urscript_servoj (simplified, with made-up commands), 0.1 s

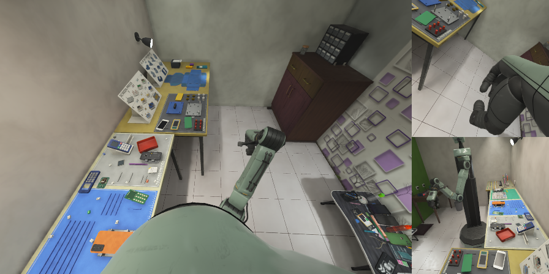R joints 48 22 123 19 -111 -18, 479 -333 213, 0 0 -100, 95 -32 0, 10, tips 22 35 128, 24 77 131, 8 52 90, -13 48 80. Torso joints 614. Base. Head -13 49. Camera 105 -18 809, 64 -15 -76, -23 -97 0
servoj([0.8448, 0.3886, 2.1432, 0.3254, -1.9320, -0.3124])
rq_move(233)
set_thumb([0.022, 0.035, 0.128])
set_index([0.024, 0.077, 0.131])
set_middle([0.008, 0.052, 0.090])
set_ring([-0.013, 0.048, 0.080])
set_torso([0.614])
set_base([0.000, 0.000, 0.0000])
set_head([-0.2289, 0.8567])

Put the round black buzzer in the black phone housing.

servoj([0.8428, 0.3907, 2.1391, 0.3229, -1.9319, -0.3125])
set_thumb([0.022, 0.035, 0.129])
set_index([0.023, 0.076, 0.131])
set_middle([0.008, 0.052, 0.089])
set_base([0.042, -0.001, -0.0267])
